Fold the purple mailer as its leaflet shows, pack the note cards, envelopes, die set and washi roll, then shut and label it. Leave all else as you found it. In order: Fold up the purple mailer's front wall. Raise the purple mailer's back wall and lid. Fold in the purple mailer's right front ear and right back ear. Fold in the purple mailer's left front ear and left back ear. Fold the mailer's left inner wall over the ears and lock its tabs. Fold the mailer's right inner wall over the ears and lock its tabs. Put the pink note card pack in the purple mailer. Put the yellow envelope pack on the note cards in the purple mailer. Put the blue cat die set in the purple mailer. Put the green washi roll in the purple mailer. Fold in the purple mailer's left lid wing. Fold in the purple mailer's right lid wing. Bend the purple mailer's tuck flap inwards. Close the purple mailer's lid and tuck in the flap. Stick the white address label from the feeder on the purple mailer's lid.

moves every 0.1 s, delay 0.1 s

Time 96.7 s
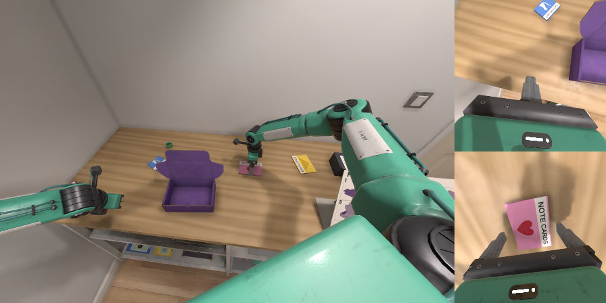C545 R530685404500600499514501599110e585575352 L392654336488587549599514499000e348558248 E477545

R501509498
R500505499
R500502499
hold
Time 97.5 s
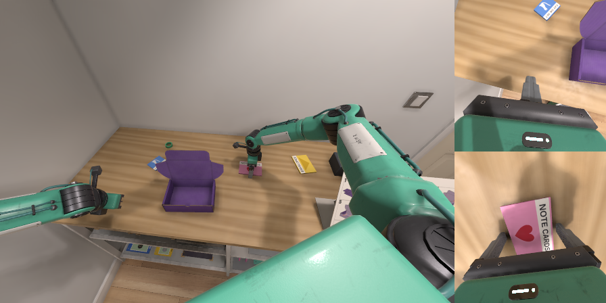C545 R530688404500600500513500599088e584577352 L392654336489587549599514499000e348558248 E477545

hold
hold
R500500498500500500495
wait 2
R501497499
R501493499
R500483499
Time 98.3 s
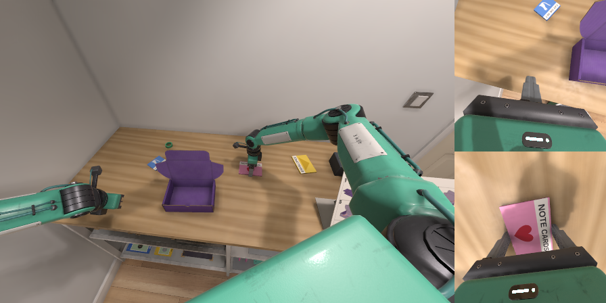C545 R530688404500600500513500599088e585576352 L392654336489587549599514499000e348558248 E477545

R499475497e504484501
R495472487
R491475474501499500500
R486481460
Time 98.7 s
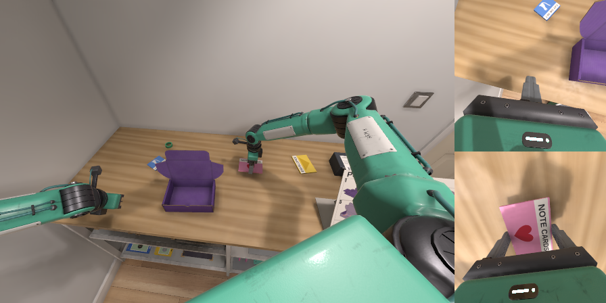C545 R528676397500600501512499599088e590568351 L392654336489587549599514499000e348558248 E477545

R482486450502499500500e512494496
R480489445502498500500e510500496
R480490445502498500500
R479490448502498500500
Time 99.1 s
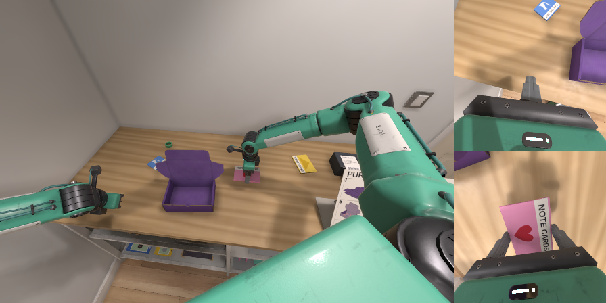C545 R520672375500600505510495599088e594566350 L392654336488586549599514499000e348558248 E477545

R477491451502498500500
R473491457502498500500e482500507
R470493462502499500500e476500509
R466494469502499500500e469500511
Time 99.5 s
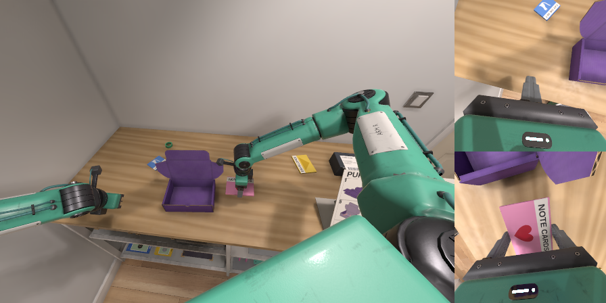C545 R510669359500600508508492599088e589566352 L392654336488587549599514499000e348558248 E477545

R463495475502498500500
R459495484502498500500
R454495490502498500500
R449497498502498500500
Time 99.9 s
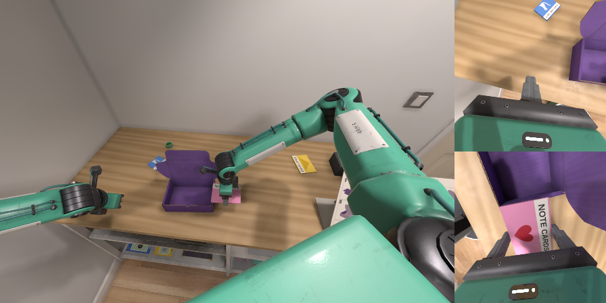C545 R493668352500599511505489599088e573567356 L392654336488587549599514499000e348558248 E477545

R446499504503498500500e446505506
R444499508503498500500e445504503
R444499509503498500500e447505500
R449502509502498500500
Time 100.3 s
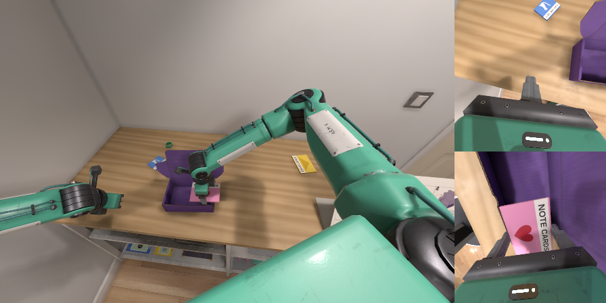C545 R469667355501599515502485599088e551569358 L392654336489587549599514499000e348558248 E477545

R456507508
R473517506499499501500
R489528503496499501500
R500533501495500501500
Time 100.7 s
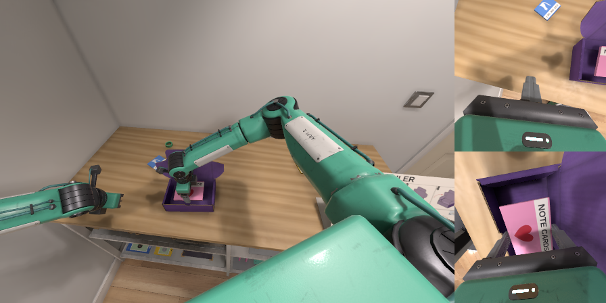C545 R456674357501599513501487599088e539576356 L393653336489586549599513499000e349557248 E477545

R502530500495500501500e494523494 L502499500
R502523500495500500500e495516495
R501516500496500500500
R501511499497500500500
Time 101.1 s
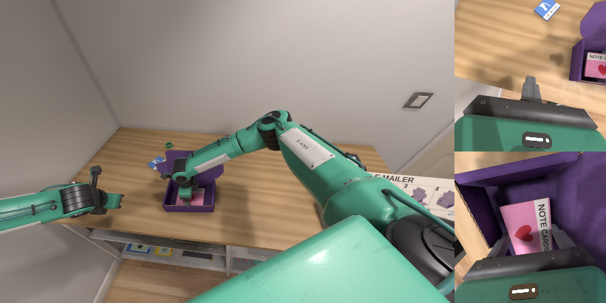C545 R456685358500600505501495600088e537584353 L392654336489587549599513499000e348558248 E477545

R501505499498500500510
R502502499499500500507
hold
hold
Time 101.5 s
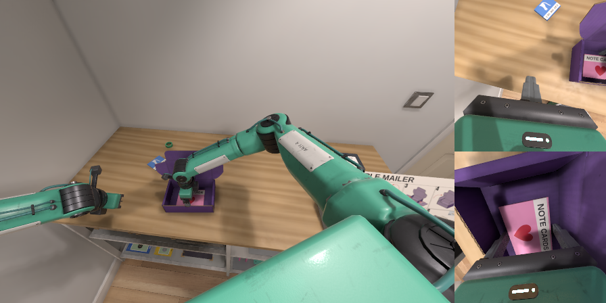C545 R456687358500600503501497600095e537585353 L392654336489586549599513499000e348558248 E477545

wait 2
R502496500502500500500
R501490500503500500500
R501480499505500500500
R501470497507500500500
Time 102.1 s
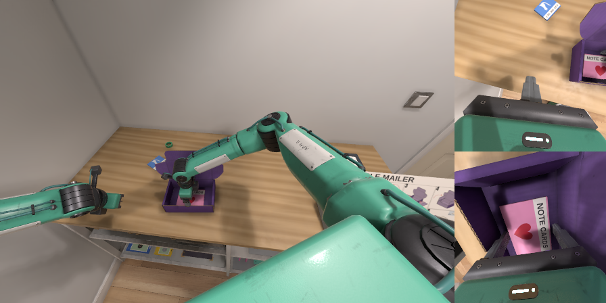C545 R456683357500600507501493600095e537582354 L392654336489587549599513499000e348558248 E477545

R503461496508500500500e505471506
R508458495508502500500e507469506
R523465493506506500500e518475506
R538477490502509501500e533482506
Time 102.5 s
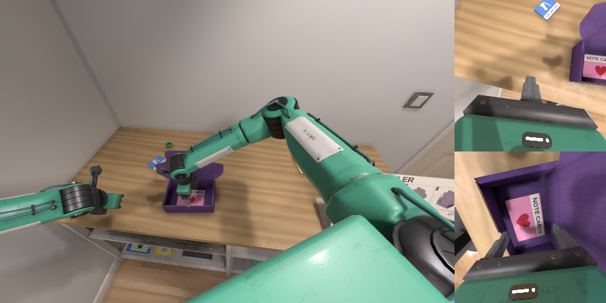C545 R463667355501598518506482598095e542570357 L393654336489586549599513499000e349558248 E477545

R550486490500512501500
R556491490499513501515
R559494491498514501500
R558494494498514501500e555493496
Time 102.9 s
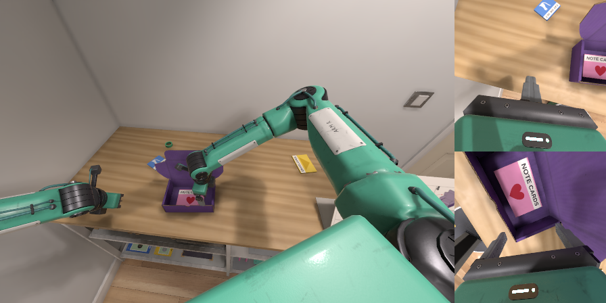C545 R482663352502599517523483596110e563566358 L392653336489586549599513499000e348557248 E477545

R558495499498515501500e555494492
R557496503498515501500e554494489
R557498506498515501500e555497485
R556498510498514501500e556498481
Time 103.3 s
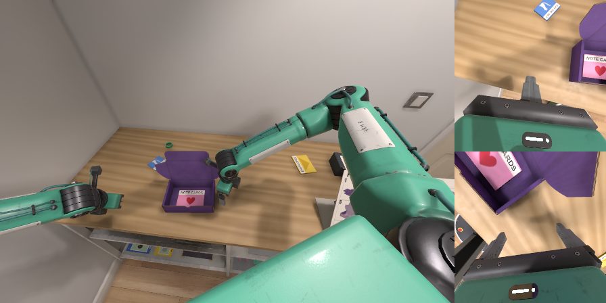C545 R506661353503599514543486589110e587564353 L392654336489587549599513499000e348558248 E477545

R556497514499515501500e554496478
R557499516499515501500e549495476
R556499517498515501500e546496474
R555499519498515501500e541498473
